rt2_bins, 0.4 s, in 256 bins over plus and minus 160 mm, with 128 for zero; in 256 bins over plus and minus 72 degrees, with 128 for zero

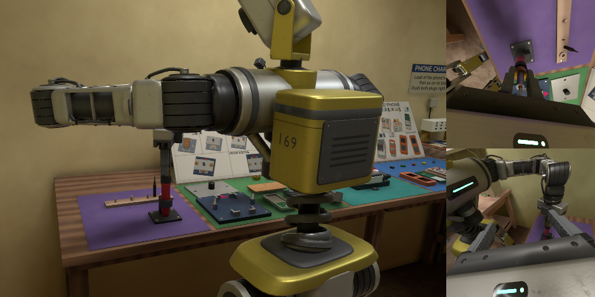R 320 -77 326, -35 91 -23, 92 38 8, 110. L 373 119 146, 0 0 -100, 84 -54 0, 24. Base. Camera -528 505 452, 82 -52 -24, -52 -85 5

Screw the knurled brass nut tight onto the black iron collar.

0 128 128 128 128 128 128 0 128 127 128 129 128 77 255 128 128 128
